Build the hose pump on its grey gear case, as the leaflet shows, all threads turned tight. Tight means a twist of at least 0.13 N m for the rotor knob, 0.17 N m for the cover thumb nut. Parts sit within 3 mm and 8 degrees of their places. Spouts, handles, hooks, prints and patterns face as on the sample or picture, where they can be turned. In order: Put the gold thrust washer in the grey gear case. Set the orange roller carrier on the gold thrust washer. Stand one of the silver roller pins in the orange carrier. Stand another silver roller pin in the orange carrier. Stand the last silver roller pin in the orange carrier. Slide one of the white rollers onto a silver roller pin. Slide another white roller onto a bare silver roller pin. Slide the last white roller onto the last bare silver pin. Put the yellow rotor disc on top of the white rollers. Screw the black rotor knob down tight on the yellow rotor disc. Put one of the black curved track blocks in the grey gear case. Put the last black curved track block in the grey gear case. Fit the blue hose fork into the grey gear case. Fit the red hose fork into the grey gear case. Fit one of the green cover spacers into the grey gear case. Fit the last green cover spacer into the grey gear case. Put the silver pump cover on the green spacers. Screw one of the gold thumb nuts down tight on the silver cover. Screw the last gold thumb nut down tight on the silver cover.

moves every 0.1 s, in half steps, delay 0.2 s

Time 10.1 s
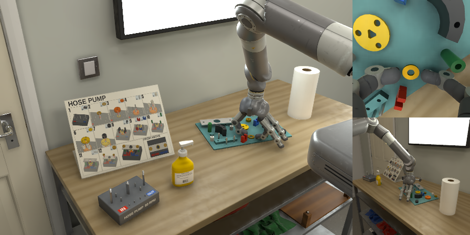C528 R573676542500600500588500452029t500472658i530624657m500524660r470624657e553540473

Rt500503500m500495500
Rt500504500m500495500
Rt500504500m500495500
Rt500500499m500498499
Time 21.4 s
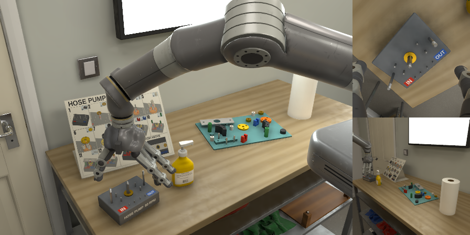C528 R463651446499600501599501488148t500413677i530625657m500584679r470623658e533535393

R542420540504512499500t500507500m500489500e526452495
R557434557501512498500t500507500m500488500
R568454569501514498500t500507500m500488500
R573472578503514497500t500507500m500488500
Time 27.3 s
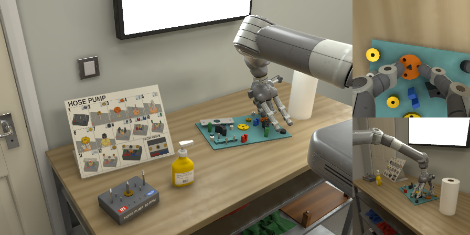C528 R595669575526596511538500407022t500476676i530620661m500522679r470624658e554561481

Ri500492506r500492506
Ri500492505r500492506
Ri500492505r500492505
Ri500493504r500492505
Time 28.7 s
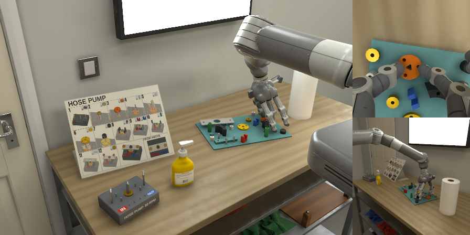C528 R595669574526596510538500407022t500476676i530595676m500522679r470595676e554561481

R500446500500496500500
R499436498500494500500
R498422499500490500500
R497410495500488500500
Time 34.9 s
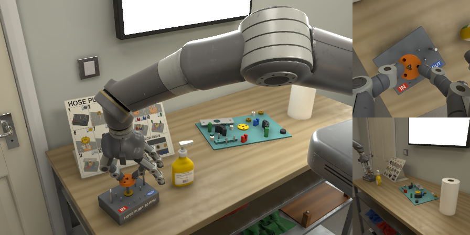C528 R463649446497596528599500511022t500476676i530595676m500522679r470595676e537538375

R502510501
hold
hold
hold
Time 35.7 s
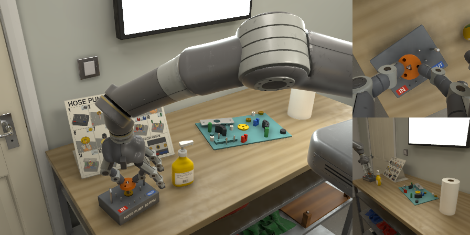C528 R463653446498596528599499511022t500476676i530595676m500522679r470595676e536540375

R500520500
R500514500
R500506500
hold
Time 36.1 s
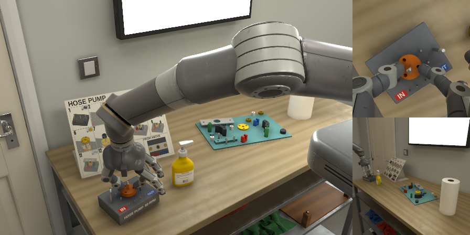C528 R463658446498596528599499511022t500476676i530595676m500522679r470595676e535543376

hold
Rt500514495i500503499m500478491r500503499
R500498500t500507497i500514493m500488495r500514493
Rt500499499i500518490m500500498r500517491
R500496500t500496500i500521486m500504500r500520487
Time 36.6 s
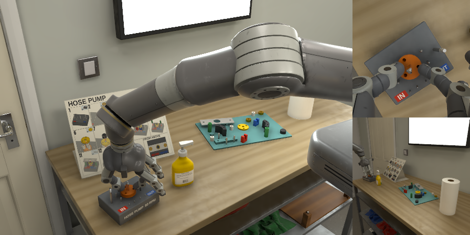C528 R463659446497596528599500511022t500476676i530597675m500522679r470597675e535544376

R500490500t500496500i500518487m500505500r500515489
R500484500r500512490
R500478500m500502500
R502474499
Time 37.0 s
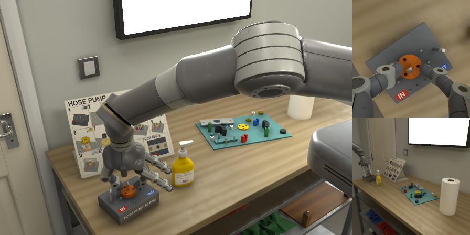C528 R463657446497596528599500511029t500473676i530622660m500525678r470619662e535543376

R502484499
hold
R500500500
hold
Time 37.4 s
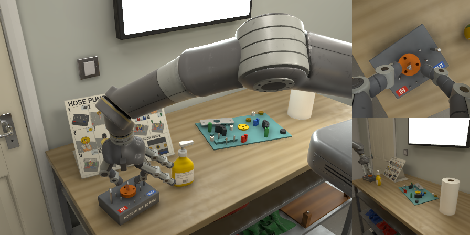C528 R463653445497596528599500511031t500472676i530624657m500526678r470624657e536541375

R501494502t500504500m500496500
R503474503498502501500t500505500m500495500
R506448507498504501500t500505500m500495500e508476500
R515426519496508499500t500501500m500499500
R525416532493512498500t500506498i500497502m500491497r500498502
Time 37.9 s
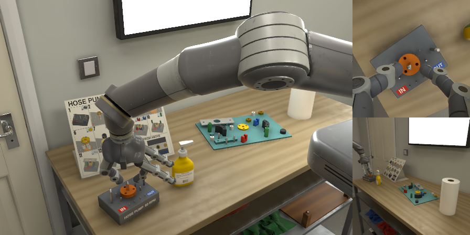C528 R463651446497596528599500510026t500475676i530624657m500523678r470624657e536539376

R540422556493514498500t500502500i500500499m500498500r500501500
R554438570493514496500t500506498i500498502m500491497r500498502
R561458581491516496500t500500501i500502498m500502501r500501499
R565476586491516496500t500504499i500499502m500494498r500498502
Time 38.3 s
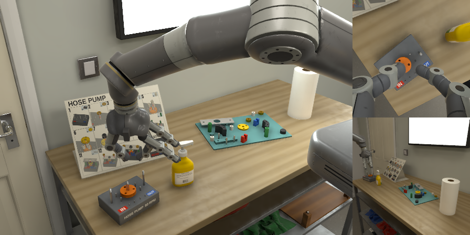C528 R469635453500597524600500502015t500479675i530622659m500517677r470624658e540528379

R567488587491518498500t500498501i500502499m500504502r500501499
R569494587489518499500
R569498587489518499500
R570500589489518499500
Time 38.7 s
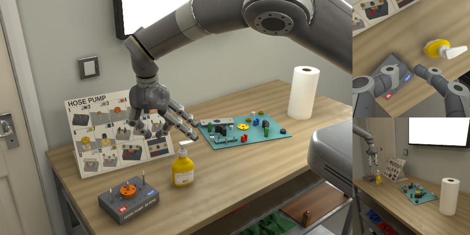C528 R483628471504598517599498490010t500481675i530624658m500515676r470623658e540520391

R570500589489518499500
R570498589490518501500
R570500589492518500500
R569500587492518500500
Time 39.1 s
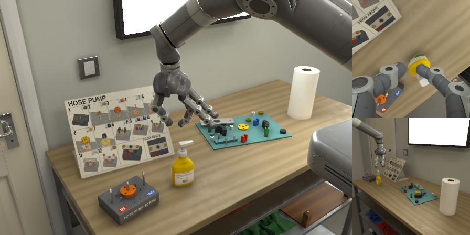C528 R499628489506600508597496477016t500479676i530623658m500519678r470624657e540517406

R567500587490518501500
R569500587490518501500
R570508589490518503500
R567516587490518503500
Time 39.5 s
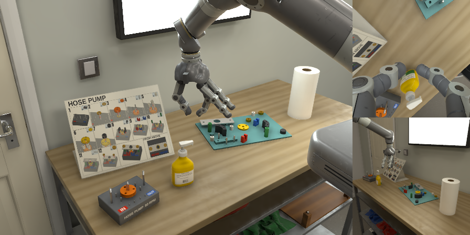C528 R515628508506600499593495464016t500479676i530623658m500519678r470624657e541517424

R564532582492518502500
R559550573492516502500e505546581
R550570561493516504500
R538584548495514503500
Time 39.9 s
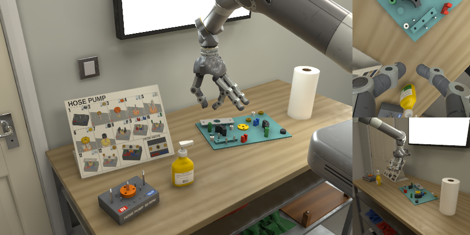C528 R530632527504600491587493452016t500479676i530623658m500519678r470624657e544522444

R525586531495512503500
R513578517497510503500
R506562507499508502500
R502546501499506502500
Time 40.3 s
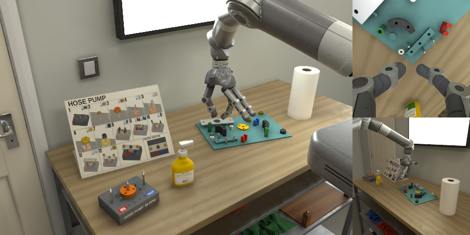C528 R539649537500599485582491443017t500479676i530623658m500519678r470624657e545535460

R500524500
hold
R500498500
hold
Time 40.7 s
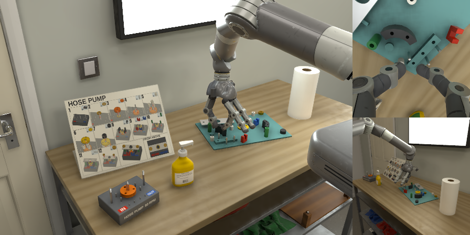C528 R540660538498599483579491440017t500479676i530623658m500519678r470624657e545542464

hold
hold
R500512500
R500526500
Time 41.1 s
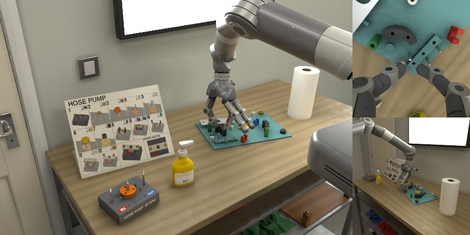C528 R540659538498599484579492440017t500479676i530623658m500519678r470624657e545542464

R501532502
R500530500
R502524499
R502518499
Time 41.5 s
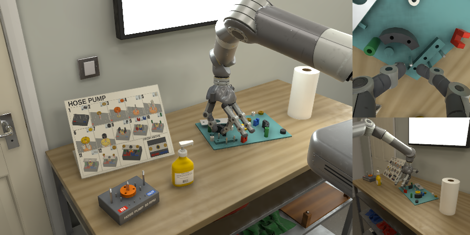C528 R540665539498599484579491440017t500479676i530623658m500519678r470624657e545545465

R500510500
hold
hold
Rt500503500m500496500
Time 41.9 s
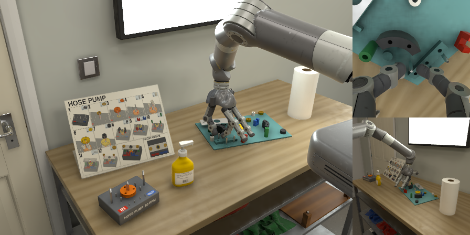C528 R540668538498599484579491440017t500479676i530623658m500519678r470624657e545547466

Rt500504500m500495500
Rt500504500m500495500
Rt500504500m500495500
Rt500504500m500495500
Rt500504500m500495500
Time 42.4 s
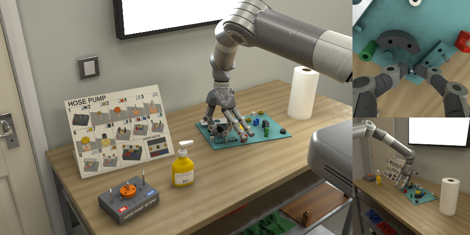C528 R540668538498599484579492440009t500482676i530623658m500515678r470624657e545547466

Rt500499500m500499499
Rt500506497i500499500m500488494r500497502
Rt500514493i500496503m500477488r500493506
Rt500520491i500493506m500470484r500492506
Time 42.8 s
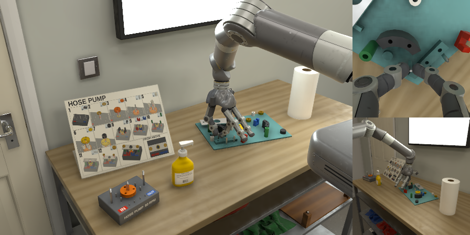C528 R540668538498599484579492440004t500484676i530623658m500512679r470624657e545547466

R500498500t500519491i500494505m500472485r500492506
R502480499i500495504r500492506
R499458498i500495503r500492505
R499436498500494500500i500496503r500492505
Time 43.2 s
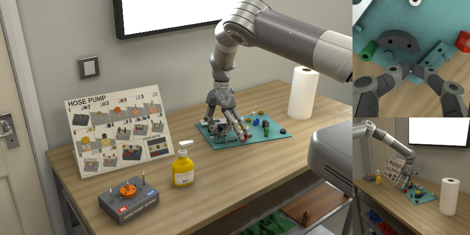C528 R540668538498599484579492440000t500486675i530614666m500509677r470616664e545547466

R497420495500488500500r500492505
R488408487498484499500i500501499r500492505
R479402475498480499500r500492504e503446464
R465408462498476501500r500492504
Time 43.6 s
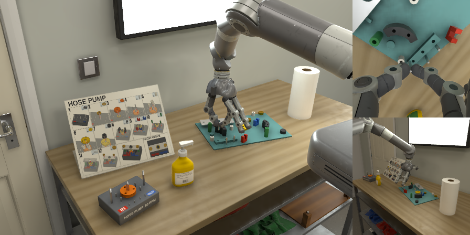C528 R539655538498599484582492443000t500486675i530607671m500509677r470606670e546538463

R452420447498476501500r500493503
R441440435498474499500
R435460427498474499500
R429478420498474499500
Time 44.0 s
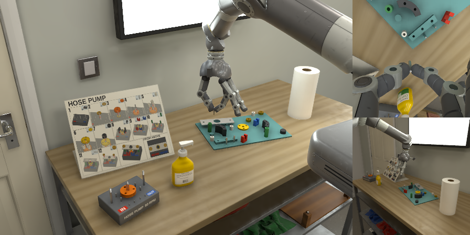C528 R532635530501599483590492458000t500486675i530603673m500509677r470597675e546525453

R428490418496472499500
R428496418496470499500
R426500418498472501500
R426500418498472501500
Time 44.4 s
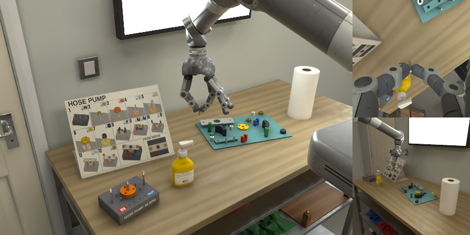C528 R517629513505598482597491477000t500486675i530603673m500509677r470595676e544520441

R428500418498470499500
R429500420498470499500
R428500418496472501500
R428500416496472501500
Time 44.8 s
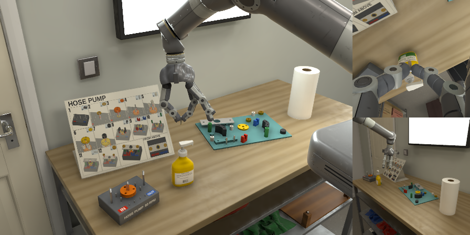C528 R500629495510598483599490500000t500486675i530603673m500509677r470595676e541520431

R428502418498472501500e481522462
R428504418498472501500
R428506418498474501500
R431516419498474499500
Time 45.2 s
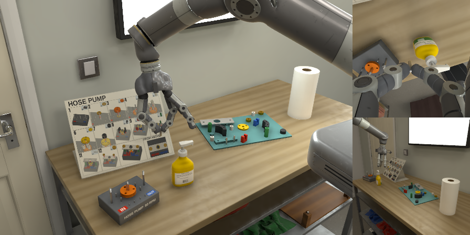C528 R484629477514598484597490522000t500486675i530603673m500509677r470595676e537523423

R433530423498474499500
R438550432500476500500
R447564442498480501500
R466572459498482501500
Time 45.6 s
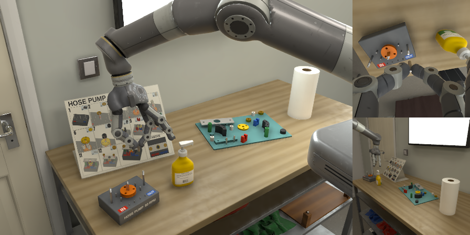C528 R468633460518597486590489541000t500486675i530603673m500509677r470595676e532532417

R480572479501484502500
R491560490501490502500
R497544497499492502500
R500524500
